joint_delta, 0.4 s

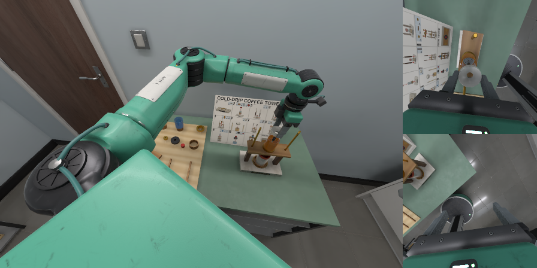R joints 109 64 -95 118 -77 97 -125, 487 -313 1148, 0 0 -100, 0 -100 0, 110. L joints 95 20 -96 85 95 -86 4, 631 39 1040, -1 0 -100, -87 -50 1, 54. Torso joints 686. Base. Head 38 49. Camera 117 47 1474, 51 41 -76, 62 -78 0

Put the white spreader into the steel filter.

L486487496478487512492495 B500500500
